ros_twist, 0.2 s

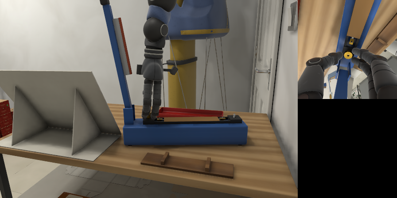R 255 -1002 111, -9 -9 -99, 68 -73 0, 25, tips 0 -25 176, 15 23 178, -15 23 178. Base. Camera 694 -1597 356, -57 78 -27, 81 58 -4

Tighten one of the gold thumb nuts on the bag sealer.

twist: {linear: {x: -0.001, y: -0.004, z: -0.001}, angular: {x: -0.01, y: 0.01, z: 1.63}}
gripper: {position: 0.021}
thumb: {thumb_x: 0.000, thumb_y: 0.016, thumb_z: 0.000}
index: {index_x: 0.000, index_y: -0.026, index_z: 0.000}
middle: {middle_x: 0.000, middle_y: -0.021, middle_z: 0.000}
cmd_vel: {linear: {x: 0.000, y: 0.000}, angular: {z: 0.00}}
